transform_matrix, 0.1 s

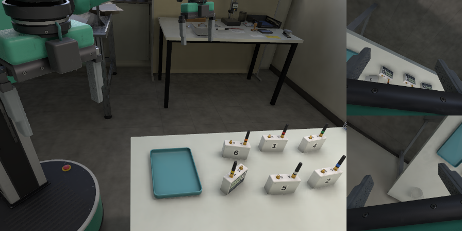R 576 -35 313, 0 0 -100, 0 100 0, 110. L 465 555 275, 19 -6 -98, 39 92 2, 110. Camera 876 -177 517, -46 68 -57, 80 59 7
right matrix: -1.000 0.000 -0.002 0.576 0.000 1.000 -0.002 -0.035 0.002 -0.002 -1.000 0.313; gripper: 0.110
left matrix: -0.899 0.395 0.188 0.465 0.391 0.919 -0.060 0.555 -0.196 0.020 -0.980 0.275; gripper: 0.110

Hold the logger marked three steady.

right matrix: -1.000 0.000 -0.001 0.576 0.000 1.000 -0.001 -0.035 0.001 -0.001 -1.000 0.313
left matrix: -0.828 0.513 0.227 0.474 0.512 0.856 -0.072 0.548 -0.231 0.057 -0.971 0.268
